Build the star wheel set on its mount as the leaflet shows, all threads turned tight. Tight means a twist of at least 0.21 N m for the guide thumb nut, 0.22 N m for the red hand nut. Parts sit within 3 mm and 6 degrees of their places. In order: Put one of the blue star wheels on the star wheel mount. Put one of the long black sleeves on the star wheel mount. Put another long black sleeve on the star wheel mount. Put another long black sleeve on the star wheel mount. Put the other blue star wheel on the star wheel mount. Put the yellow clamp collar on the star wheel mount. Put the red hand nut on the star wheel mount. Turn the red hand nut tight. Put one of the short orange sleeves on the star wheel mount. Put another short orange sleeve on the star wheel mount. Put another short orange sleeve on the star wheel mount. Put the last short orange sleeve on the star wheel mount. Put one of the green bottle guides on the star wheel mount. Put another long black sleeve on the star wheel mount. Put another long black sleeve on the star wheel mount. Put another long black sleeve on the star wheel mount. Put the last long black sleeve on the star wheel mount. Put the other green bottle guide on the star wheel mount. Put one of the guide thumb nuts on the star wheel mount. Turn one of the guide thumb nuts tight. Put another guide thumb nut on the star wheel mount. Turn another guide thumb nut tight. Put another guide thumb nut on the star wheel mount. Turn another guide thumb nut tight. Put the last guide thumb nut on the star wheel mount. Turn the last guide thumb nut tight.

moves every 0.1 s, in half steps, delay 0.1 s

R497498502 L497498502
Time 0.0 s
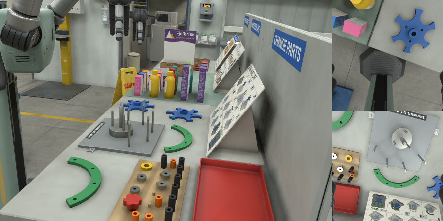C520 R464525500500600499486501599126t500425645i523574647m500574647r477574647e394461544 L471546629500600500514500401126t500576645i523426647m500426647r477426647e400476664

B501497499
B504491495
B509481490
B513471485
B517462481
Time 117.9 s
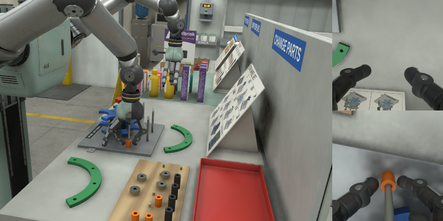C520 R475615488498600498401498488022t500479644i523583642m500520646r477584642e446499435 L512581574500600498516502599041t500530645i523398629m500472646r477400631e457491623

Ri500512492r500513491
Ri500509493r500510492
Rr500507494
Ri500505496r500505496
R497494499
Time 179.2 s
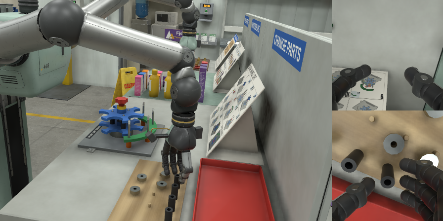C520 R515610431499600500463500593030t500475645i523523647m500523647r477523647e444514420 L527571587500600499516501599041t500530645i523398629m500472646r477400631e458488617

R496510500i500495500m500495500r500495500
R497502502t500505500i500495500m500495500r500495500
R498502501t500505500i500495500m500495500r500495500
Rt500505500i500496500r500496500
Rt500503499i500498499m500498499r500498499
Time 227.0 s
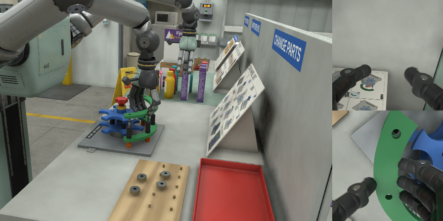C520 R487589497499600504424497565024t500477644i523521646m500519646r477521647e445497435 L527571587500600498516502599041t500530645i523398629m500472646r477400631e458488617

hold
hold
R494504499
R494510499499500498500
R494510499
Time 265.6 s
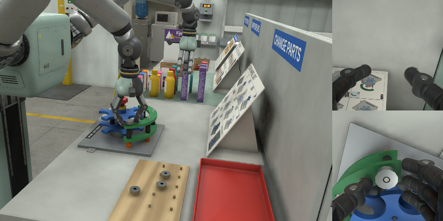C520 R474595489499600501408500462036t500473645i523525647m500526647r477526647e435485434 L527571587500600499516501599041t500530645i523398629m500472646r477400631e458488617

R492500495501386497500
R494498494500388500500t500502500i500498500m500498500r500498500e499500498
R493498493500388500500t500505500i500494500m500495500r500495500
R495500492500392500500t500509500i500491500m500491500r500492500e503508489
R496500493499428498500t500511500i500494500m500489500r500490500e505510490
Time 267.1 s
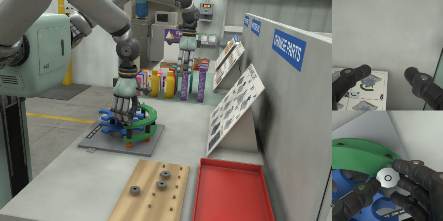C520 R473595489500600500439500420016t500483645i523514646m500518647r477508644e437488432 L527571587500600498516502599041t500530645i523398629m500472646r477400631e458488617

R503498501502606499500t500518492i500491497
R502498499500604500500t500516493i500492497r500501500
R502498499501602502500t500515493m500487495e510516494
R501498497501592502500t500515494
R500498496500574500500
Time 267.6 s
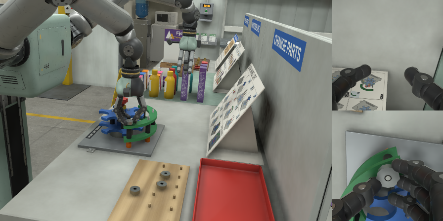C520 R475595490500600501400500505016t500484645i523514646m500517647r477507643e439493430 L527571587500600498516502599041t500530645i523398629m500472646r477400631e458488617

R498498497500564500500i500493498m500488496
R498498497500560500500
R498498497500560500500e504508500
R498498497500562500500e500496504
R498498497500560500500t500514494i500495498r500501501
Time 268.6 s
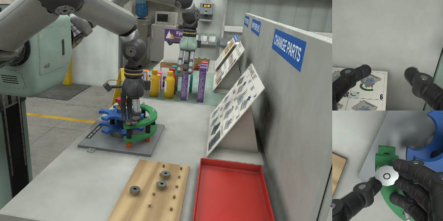C520 R478595489500600501467499594013t500484644i523514647m500515647r477508644e441497427 L527571587500600498516502599041t500530645i523398629m500472646r477400631e458488617

Rt500511495
hold
R489498497498504501500
R491498496498516501500
R491498496501532502500
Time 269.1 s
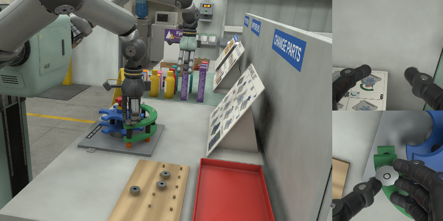C520 R478595489500600501476500597013t500484644i523515647m500515646r477509644e441497427 L527571587500600498516502599041t500530645i523398629m500472646r477400631e458488617

R490498495501540502500t500512495i500493497m500492497r500499500
R490498495500542500500t500513495
R489498497500530500500i500492497
R491498501500514500500t500514494m500490497
Rm500488496
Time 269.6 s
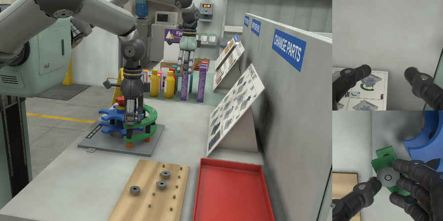C520 R477595487500600501505499600016t500484645i523514646m500517647r477508644e441499426 L527571587500600499516501599041t500530645i523398629m500472646r477400631e458488617

hold
hold
R494498501501514502500
R493498500501530502500
R494498499500540500500
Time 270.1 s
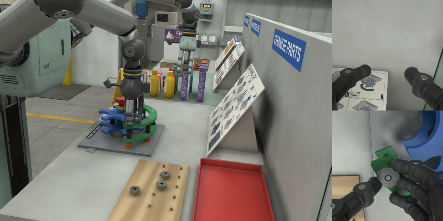C520 R477595487500600501513499599016t500484645i523514646m500517647r477508644e441499426 L527571587500600499516501599041t500530645i523398629m500472646r477400631e458488617

R494498499500542500500e503504501
R496498500500528500500
hold
hold
hold
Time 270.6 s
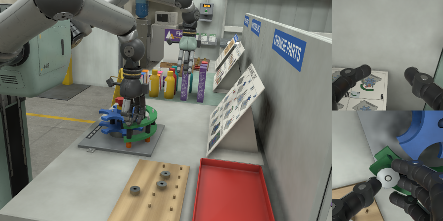C520 R477595487500600500536500593017t500484645i523514646m500518647r477508644e441500425 L527571587500600499516501599041t500530645i523398629m500472646r477400631e458488617

R496498500500518500500e496486509
R496498500500536500500e494482509
R493498500500540500500
R493498500501538502500
R492500503501524502500
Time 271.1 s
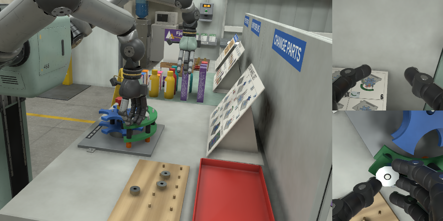C520 R477595486500600500557500582014t500484644i523514646m500516647r477508644e440498425 L527571587500600499516501599041t500530645i523398629m500472646r477400631e458488617

hold
Rt500512495m500491497
R492498505500502500500
hold
hold
Rt500509496i500494498m500493497
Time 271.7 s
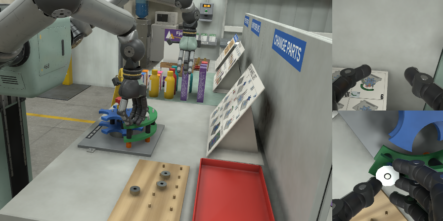C520 R477595486500600500563500578014t500484644i523515647m500516647r477508644e440499425 L527571587500600499516501599041t500530645i523398629m500472646r477400631e458488617

Rt500503499i500498499m500498499
Rt500499500i500501500m500501500
R493498504r500501500
R495498503500502500500i500501500r500502500
Rt500500499i500501500m500500499
Rt500498499i500503500m500502499r500504500
Rt500494500i500508500m500506500r500510501
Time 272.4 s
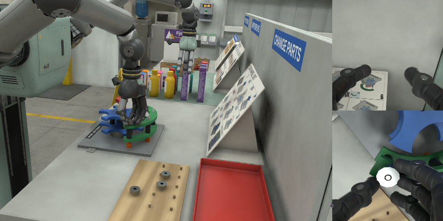C520 R476595486500600500564500577020t500481645i523516647m500519647r477509644e440499425 L527571587500600499516501599041t500530645i523398629m500472646r477400631e458488617

Rt500489500i500511500m500510500r500514502
Ri500508500m500508500r500513502
Rt500495500i500504500m500503500
R501486497500496500500t500499500
R505460490500488500500t500499500i500501500r500503500
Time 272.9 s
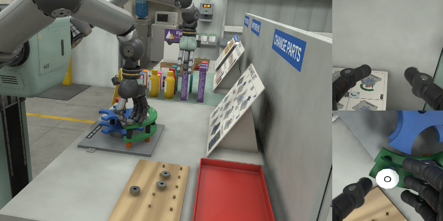C520 R476595487500600500564500577039t500471645i523527647m500528646r477524646e440499425 L527571587500600498516502599041t500530645i523398629m500472646r477400631e458488617

R519460470500470500500e479476492
R537484442500446500500e482488486
R553510422500430500500m500501500e489502483
R557526417500426500500e496508486
R559534416500422500500e502512492
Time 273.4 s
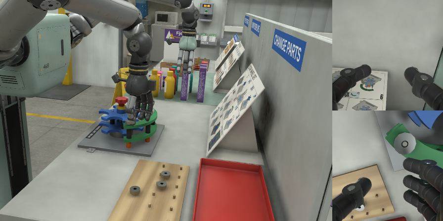C520 R484590476500600501532499595039t500471645i523527647m500527646r477527646e436496422 L527571587500600498516502599041t500530645i523398629m500472646r477400631e458488617

R555534418499422498500
R553536422499424498500e513530490
R551538426501428497500e518538491
R544540435499436498500e520542495
R536538445499442498500e520540497
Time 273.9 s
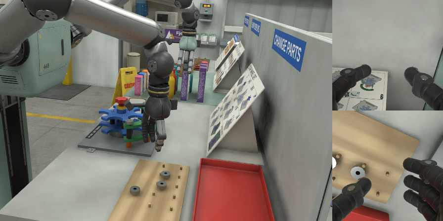C520 R500600454499600501463498593040t500470645i523527647m500528647r477527646e438501419 L527571587500600498516501599041t500530645i523398629m500472646r477400631e458488617

R527534460499452498500e518536498
R516532473499462498500e516532499
R508522486499476498500
R502510496499490498500
R500500500
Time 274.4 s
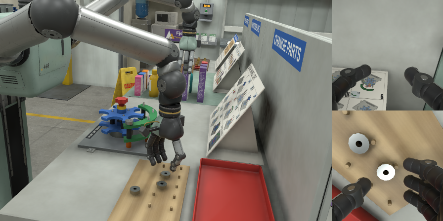C520 R507609444499600501429499571040t500470645i523527647m500528647r477527646e441510418 L527571587500600499516501599041t500530645i523398629m500472646r477400631e458488617

hold
hold
hold
R497512499500502500500
R498524497500504500500e508526497
R498528497e508532495
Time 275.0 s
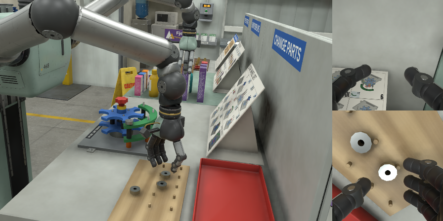C520 R507610444500600500429500571040t500470645i523527647m500528647r477527646e441510418 L527571587500600499516501599041t500530645i523398629m500472646r477400631e458488617

R499524498t500501500i500498500m500498500r500499500e508526497
R498516501t500505500i500495500m500495500r500495500e507518500
R496510500t500508500i500495500
R497504499t500505500i500495500m500495500r500495500
Rt500505500i500495500m500501500r500495500
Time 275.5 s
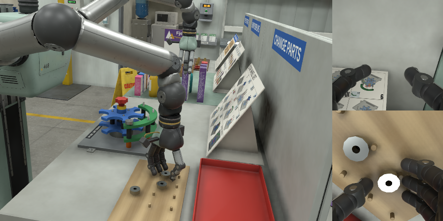C520 R507616443500600500430499571033t500474645i523524647m500525647r477524646e443516417 L527571587500600499516501599041t500530645i523398629m500472646r477400631e458488617

Rt500504500i500496500m500501500r500496500
Rt500502500i500499500m500498500r500500499
R498500501t500504498i500499499m500495499r500500499
Rt500504498
Rt500505498i500498499m500493499r500498500
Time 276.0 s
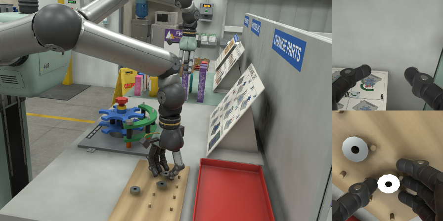C520 R507617443500600500430499572029t500479645i523519647m500525647r477520646e443516417 L527571587500600499516501599041t500530645i523398629m500472646r477400631e458488617

Rt500505499
hold
Ri500499500
hold
Ri500499500r500499500
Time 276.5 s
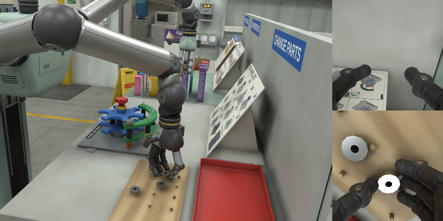C520 R507617444500600500430499572027t500480644i523517646m500524647r477518646e443516417 L527571587500600499516501599041t500530645i523398629m500472646r477400631e458488617

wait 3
R496476500500496500500
R495454503500486500500
R493450516501462497500t500505499i500499500
R488460531501440497500m500498499r500499500
R488464541500428500500t500497502i500501501m500500501r500501501
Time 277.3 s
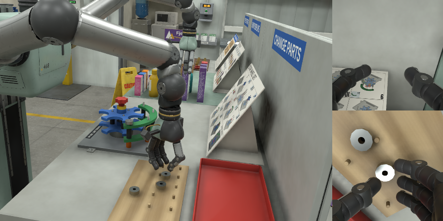C520 R507610445500600501421500561018t500484643i523517646m500519646r477517646e441512417 L527571587500600499516501599041t500530645i523398629m500472646r477400631e458488617

R487468543498426501500i500502501m500499501e504466528
R485472544499428498500e502466527
R483474544499428498500m500499500e500470523
R483474544500426500500e504482518
R483476544500428500500t500499500e507492515
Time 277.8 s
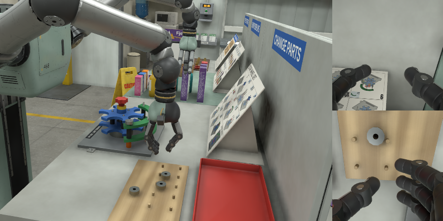C520 R503601457501600500400501496019t500481645i523518646m500518647r477518646e440502422 L527571587500600499516501599041t500530645i523398629m500472646r477400631e458488617

R485476547500426500500
R485478547499426498500
R485476547499428498500
R485478547499426498500
R485478547500426500500
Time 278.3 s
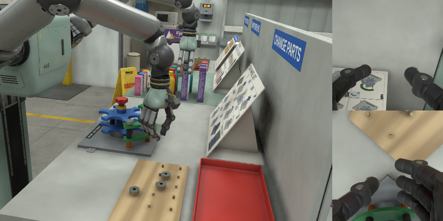C520 R499595469501600500425501434020t500480645i523518646m500518647r477518646e440497427 L527571587500600499516501599041t500530645i523398629m500472646r477400631e458488617

R482480547498428501500
R484480546497428499500e500472538
R484482546499428498500e497472537
R483480548500426500500
R483480548498426501500
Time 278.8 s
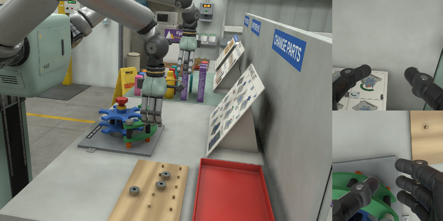C520 R496590482502600499485500401020t500480645i523518646m500518647r477518646e440489436 L527571587500600498516502599041t500530645i523398629m500472646r477400631e458488617

R482484547497428499500
R485486547499426498500
R483490548500426500500
R484494546498432501500
R486506535497444499500
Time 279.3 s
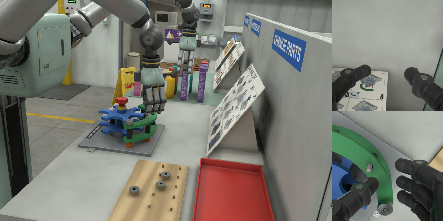C520 R492586496503600499553498415020t500480645i523518646m500518647r477518646e439483445 L527571587500600498516502599041t500530645i523398629m500472646r477400631e458488617

R491516520500462500500
R494514509500480500500
hold
hold
hold
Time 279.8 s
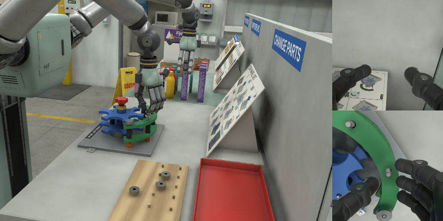C520 R490589501503600499576497435020t500480645i523518646m500518647r477518646e440483450 L527571587500600498516502599041t500530645i523398629m500472646r477400631e458488617

R497494476502510499500t500498500i500502500m500502500r500501500
R495492451503520501500t500495500i500505500m500505500r500505500
R495500428503528501500t500492500i500508500m500508500r500508500e485502453
R494512414501532502500t500492500i500508500m500508500r500508500e487510445
R494520407501536502500e493532424
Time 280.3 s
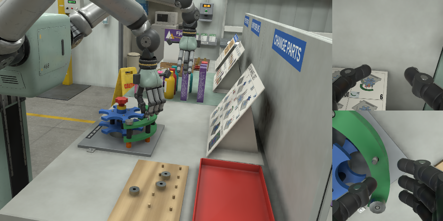C520 R489588492503600500567498426028t500476645i523522646m500522647r477522647e437483443 L527571587500600498516502599041t500530645i523398629m500472646r477400631e458488617

R495524402501540502500e494550412
R495528397500540500500e490556412
R493528398500540500500e485560415
R490530398501542502500e478552427
R493530401501540502500
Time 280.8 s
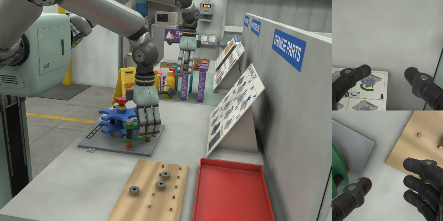C520 R489595465502600500536500407039t500471645i523527647m500527647r477527647e433495420 L527571587500600498516502599041t500530645i523398629m500472646r477400631e458488617

R494530400500540500500
R494530400498540501500e474546448
R494530407498538501500e479550454
R496530413500536500500e480540463
R497524427500530500500e484522477
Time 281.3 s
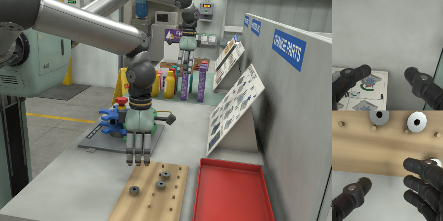C520 R487604439500600501499501400039t500471645i523528647m500528647r477527647e425506404 L527571587500600498516502599041t500530645i523398629m500472646r477400631e458488617

R494520438498526501500e487518482
R494514452498520501500
R497510464500516500500
R499506479500508500500
hold
